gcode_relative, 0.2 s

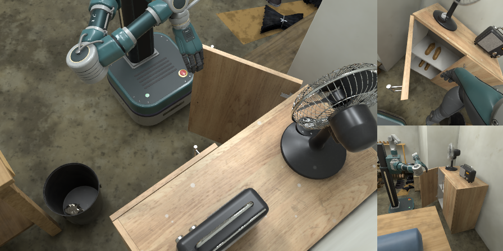R 382 -76 846, -15 6 -99, 99 -6 -16, 96, tips 15 -12 123, 21 106 124, 4 106 125, -13 107 122, -28 104 102. Camera 1000 -625 1973, -32 30 -90, 61 79 5

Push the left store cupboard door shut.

G91 G1 X-10.2 Y46.0 Z6.6 A0.7 B-2.0 C4.0 S96.0
